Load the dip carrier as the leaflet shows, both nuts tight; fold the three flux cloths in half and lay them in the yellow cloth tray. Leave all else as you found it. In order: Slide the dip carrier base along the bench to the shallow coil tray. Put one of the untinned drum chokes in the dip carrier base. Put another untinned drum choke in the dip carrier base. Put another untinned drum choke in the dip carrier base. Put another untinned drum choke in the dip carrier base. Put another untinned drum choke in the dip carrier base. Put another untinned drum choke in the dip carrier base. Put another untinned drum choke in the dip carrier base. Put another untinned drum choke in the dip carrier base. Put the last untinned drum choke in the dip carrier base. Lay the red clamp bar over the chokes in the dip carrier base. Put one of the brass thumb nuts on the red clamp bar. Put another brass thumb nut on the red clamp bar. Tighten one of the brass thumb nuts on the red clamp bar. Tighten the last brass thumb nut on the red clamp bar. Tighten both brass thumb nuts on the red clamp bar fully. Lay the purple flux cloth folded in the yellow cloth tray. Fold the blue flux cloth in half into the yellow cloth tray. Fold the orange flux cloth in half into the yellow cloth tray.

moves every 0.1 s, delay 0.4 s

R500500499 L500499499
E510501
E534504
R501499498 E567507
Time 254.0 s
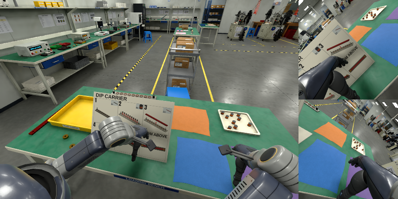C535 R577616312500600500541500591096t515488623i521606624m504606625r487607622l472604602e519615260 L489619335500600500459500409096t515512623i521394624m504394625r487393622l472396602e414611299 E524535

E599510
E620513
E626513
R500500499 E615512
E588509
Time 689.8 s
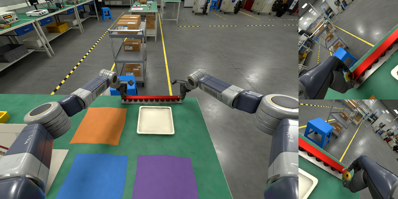C543 R550631402500600500503500600012t515528624i515567625m507545562r490543556l478542551e586565307 L458635409500600500483500401013t516473625i515434625m507455569r490458562l478459556e423576311 E500543

Lt495486498i505513497
Lt496484498i504513497
Lt497484498i502514497
Lt500485498i500513497
Lt496497500i503502500
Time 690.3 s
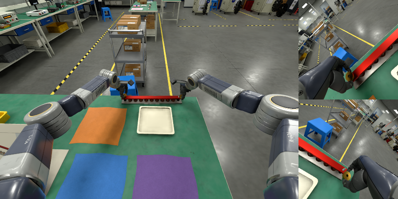C543 R550631402500600500503500600012t515528624i515567625m507545562r490543556l478542551e586565307 L458635409500600500483500401012t510473625i521435625m507455569r490458562l478459556e423576311 E500543

Lt496500500i504499500
Lt497501500i504498500
Lt502504499i499495499
Lt509507500i491492500
Lt516508500i485492500
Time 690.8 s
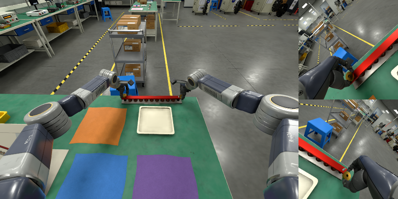C543 R550631402500600500503500600012t515528624i515567625m507545562r490543556l478542551e586565307 L458635409500600500483500401005t500468625i530440626m507455569r490458562l478459556e423576311 E500543

Lt516506500i486495500
Lt510500499i491501499
Lt504493499i497508499
Lt501488498i501512498
Lt498488498i502512498
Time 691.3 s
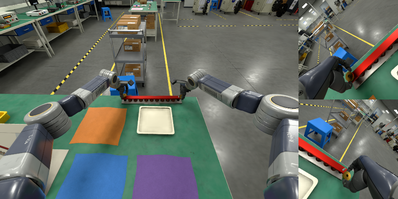C543 R550631402500600500503500600012t515528624i515567625m507545562r490543556l478542551e586565307 L458635409500600500483499401017t510475625i520431626m507455569r490458562l478459556e423576311 E500543

hold
Lt497489497i502511497
Lt496488497i504511497
Lt495487498i505512497
Lt495486498i506512497
Lt496485498i505513497
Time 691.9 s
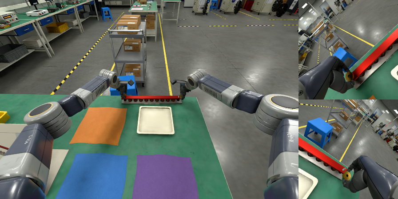C543 R550631402500600500503500600012t515528624i515567625m507545562r490543556l478542551e586565307 L458635409500600500483500401013t515473625i515434625m507455569r490458562l478459556e423576311 E500543

Lt497484498i503514497
L500500499i501514497
Lt496495499i503504499
Lt496499499i504500499
Lt495500500i504498500
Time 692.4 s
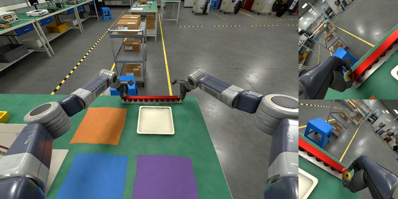C543 R550631402500600500503500600012t515528624i515567625m507545562r490543556l478542551e586565307 L458635409500600500483499401009t506471625i525437625m507455569r490458562l478459556e423576311 E500543

Lt499503500i501496500
L500499498t506506500i495493500
Lt514508500i487492500
Lt517507500i484494500
Lt513502499i489499500
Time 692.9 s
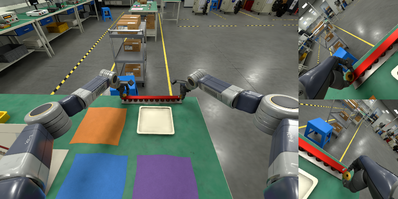C543 R550631402500600500503500600012t515528624i515567625m507545562r490543556l478542551e586565307 L458635409500600500483499401007t498469625i532439625m507455569r490458562l478459556e423576311 E500543

Lt506495499i495505499
Lt502489498i500511498
Lt501487498i502513498
Lt498489498
Lt497489498
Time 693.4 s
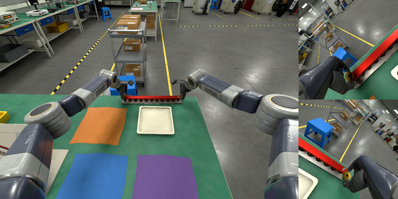C543 R550631402500600500503500600012t515528624i515567625m507545562r490543556l478542551e586565307 L458635409500600500483499401017t516476624i515431625m507455569r490458562l478459556e423576311 E500543

Rt500509498i502490498 Lt496489498i503511497
Lt495488498i504511497
Lt495487498i506512497
Lt495485498i505513497
Lt497484498i504513497
Lt498484498i501513497
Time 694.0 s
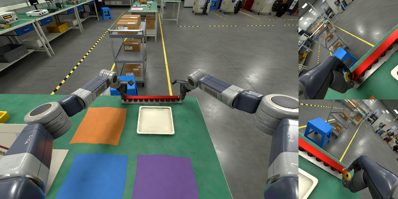C543 R550631402500600500503500600013t514528624i515567625m507545562r490543556l478542551e586565307 L458635409500600500483500401013t514473625i516435625m507455569r490458562l478459556e423576311 E500543

Li500513497
Lt496497499i503502499
Lt496500499i505499499
Lt497502500i503497500
Rt502510498i501491498 Lt503505500i498494500
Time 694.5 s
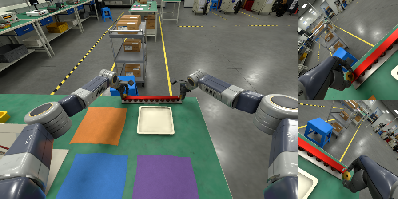C543 R550631402500600500503500600013t514528624i516566626m507545562r490543556l478542551e586565307 L458635409500600500483499401007t503469625i527439626m507455569r490458562l478459556e423576311 E500543

Lt511508500i490492500
Lt516508500i484493500
Lt515504500i487497500
Lt509498499i493502499
Lt504491499i499509499
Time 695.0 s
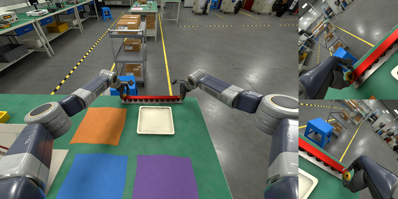C543 R550631402500600500503500600013t514528624i516566626m507545562r490543556l478542551e586565307 L458635409500600500483500401008t499469625i531437625m507455569r490458562l478459556e423576311 E500543

Lt501488498i501512498
Lt498488498i501511498
hold
Lt497489497i502511497
Lt497488497i504511497
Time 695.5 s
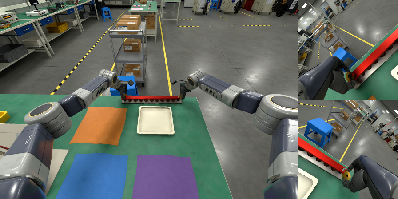C543 R550631402500600500503500600013t514528625i515567626m507545562r490543556l478542551e586565307 L458635409500600499483499401015t517474624i516433625m507455569r490458562l478459556e423576311 E500543

Lt496488497i505511497
Lt495487497i505512497
Rt503509498 Lt495486498i504513497
Lt497485498i503513497
Lt499485498
Lt497496500i503502500
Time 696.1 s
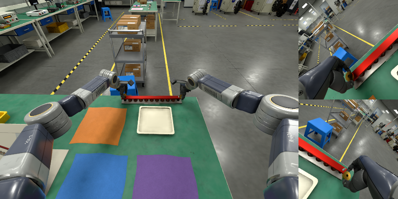C543 R550631402500600500503500600013t514528625i515567626m507545562r490543556l478542551e586565307 L458635409500600500483499401013t513473624i519435625m507455569r490458562l478459556e423576311 E500543

Lt496500500i503499500
Lt496502500i504498500
Lt500503500i500496500
Lt507506500i494494500
Rt500509498 Lt513506500i487494500
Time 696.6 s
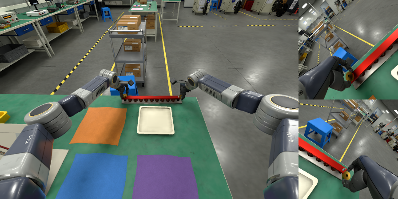C543 R550631402500600500503500600013t516528625i515567626m507545562r490543556l478542551e586565307 L458635409500600500483500401007t503469625i527438625m507455569r490458562l478459556e423576311 E500543

Lt515505500i487496500
Lt510500499i491500499
Lt505493499i497506499
Lt501488498i500512498
Lt500488498i501512498
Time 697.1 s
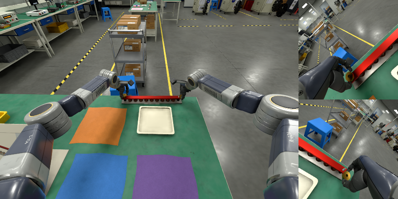C543 R550631402500600500503500600013t516528625i515567626m507545562r490543556l478542551e586565307 L458635409500600500483500401016t507475625i523432625m507455569r490458562l478459556e423576311 E500543

Lt498489498i502511498
hold
Lt498490497
Lt497489497
Li502511497
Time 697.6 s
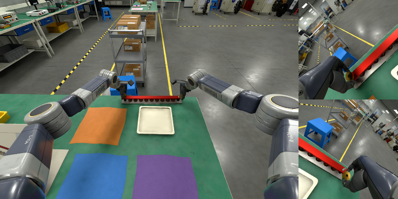C543 R550631402500600500503500600013t515528625i515567626m507545562r490543556l478542551e586565307 L458635409500600500483500401013t516473624i515434625m507455569r490458562l478459556e423576311 E500543

Li503511497
Lt497489498i503511497
Li503511497
hold
Lt498501500i501498500
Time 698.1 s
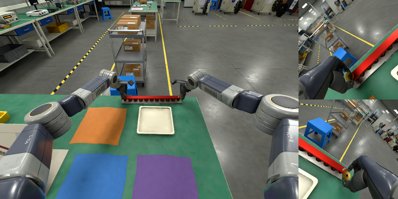C543 R550631402500600500503500600013t515528625i515567626m507545562r490543556l478542551e586565307 L458635409500600500483500401012t514473624i516435625m507455569r490458562l478459556e423576311 E500543

Lt499504500i501495500
hold
Lt502503500i498497500
Lt505501500i496499500
Lt506501500i494499500
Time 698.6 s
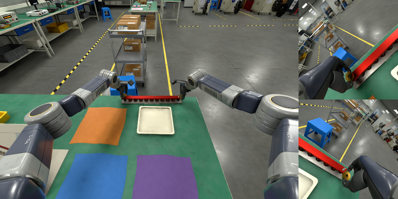C543 R550631402500600500503500600013t515528625i515567626m507545562r490543556l478542551e586565307 L458635409500600500483500401014t511474625i520434625m507455569r490458562l478459556e423576311 E500543

Lt505499500i497501500
Lt503495499i499505499
Lt501489498i501511498
Lt500487498i501513498
Lt498488498i502512498
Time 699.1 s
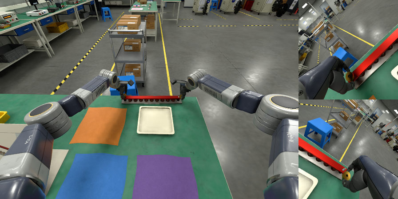C543 R550631402500600500503500600013t515528625i515567626m507545562r490543556l478542551e586565307 L458635409500600500483499401019t515477625i515430625m507455569r490458562l478459556e423576311 E500543

hold
Lt498489497
Lt498489497
hold
hold
Lt498488497i502511497
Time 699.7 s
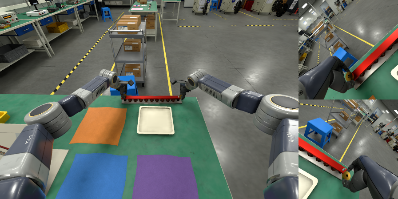C543 R550631402500600500503500600013t515528625i515567626m507545562r490543556l478542551e586565307 L458635409500600500483500401014t516474625i516434626m507455569r490458562l478459556e423576311 E500543

hold
hold
Lt499499500i500500499
Lt499503500i500497500
Li500496500
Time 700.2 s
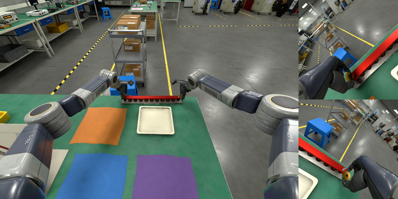C543 R550631402500600500503500600013t515528625i515567626m507545562r490543556l478542551e586565307 L458635409500600500483500401014t515474625i516434626m507455569r490458562l478459556e423576311 E500543

Lt500502500i499497500
Lt501501500i498499500
Lt503501500
Li499500500
Lt502497499i500503499
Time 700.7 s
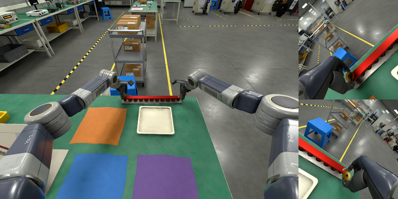C543 R550631402500600500503500600013t515528625i515567626m507545562r490543556l478542551e586565307 L458635409500600500483499401018t514476625i517431625m507455569r490458562l478459556e423576311 E500543

Lt501491499i501508499
Lt500487498i501513498
Lt498488498i502512498
hold
hold
Lt498489497
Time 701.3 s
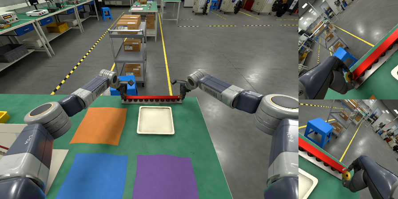C543 R550631402500600500503500600013t515528625i515567626m507545562r490543556l478542551e586565307 L458635409500600500483499401016t517475624i515432625m507455569r490458562l478459556e423576311 E500543

Li501511497
hold
hold
hold
hold
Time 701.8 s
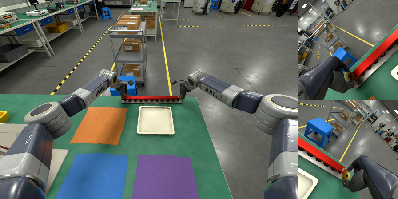C543 R550631402500600500503500600013t515528625i515567626m507545562r490543556l478542551e586565307 L458635409500600500483500401014t516473625i516434625m507455569r490458562l478459556e423576311 E500543

Lt501489498
Lt501494499i501506499
Lt501501500i500499500
Lt500504500i499496500
hold
hold
Li500499500
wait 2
Lm500501504r500501502l500500501
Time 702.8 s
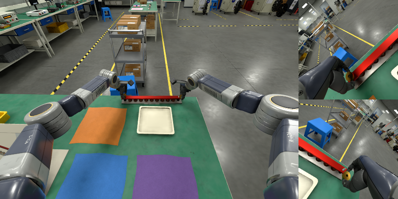C543 R550631402500600500503500600013t515528625i515567626m507545562r490543556l478542551e586565307 L458635409500600500483499401018t516477625i515431625m507455569r490458562l478459556e423576311 E500543

Lt499500500r500502504l500500502
Lm500501504
hold
L500498498l500500501
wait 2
Lt500497500i500502500l501501501
Lt500494500i500505500
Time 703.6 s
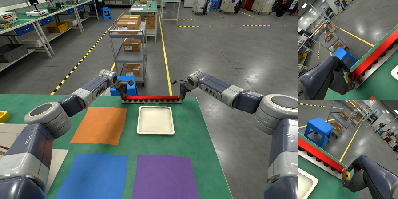C543 R550631402500600500503500600013t515528625i515567626m507545562r490543556l478542551e586565307 L458635409500600500483499401019t515477625i515429625m507457574r490460566l478460558e423576311 E500543

Rt499509497i501490497 Lt500494500i500505500l501501501
Lt500497500i500506500
Lt500497499i500503499
Rt501509498i501491498 Lt500492498i501507498m500500498r500500498l500500499
Lt501490497i502509497m500500497r500500497l500500497
Lm500500497l501500497
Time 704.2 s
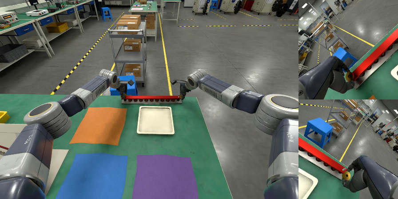C543 R550631402500600500503500600013t515528625i515566626m507545562r490543556l478542551e586565307 L458635409500600500483499401015t515474625i515432626m507457574r490460566l479461559e423576311 E500543

Rt502510498 L500498498t500490498i501509498m500500497r500500497
Lm500500497r500500497l501499498
Lm500500497l500500498
Lm500500497r500500497l500500498
Lm500500497l500500498
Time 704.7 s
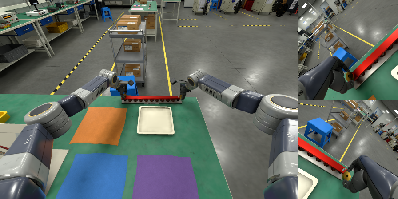C543 R550631402500600500503500600013t513528624i515566625m507545562r490543556l478542551e586565307 L458635409500600499483499401013t515473624i515433625m507457571r490460563l479461557e423576311 E500543

Lm500500497r500499497l500499498
hold
Lm500499498l500499498
Lr500499498
hold
